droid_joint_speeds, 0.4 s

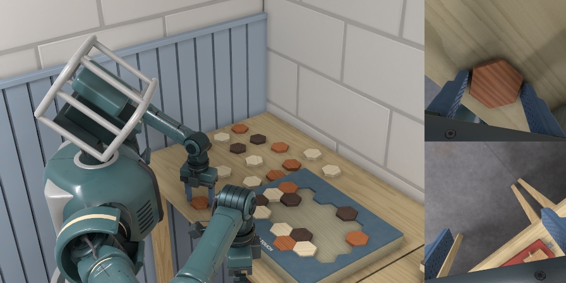R joints 116 66 -91 127 -68 102 -117, 330 -252 264, 0 0 -100, 0 100 0, 110. L joints 98 100 -124 132 71 -72 -81, 254 392 18, 0 1 -100, 90 -44 -1, 66. Torso joints 427. Base. Camera 274 -1179 1153, 2 86 -51, 100 -4 -4

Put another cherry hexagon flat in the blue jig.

[0.00, 0.00, 0.00, 0.00, 0.00, 0.00, 0.00, 0.00, 0.00, 0.01, 0.01, 0.02, 0.01, -0.02, 0.00, 0.54, 0.000, 0.000, 0.000, 0.000]
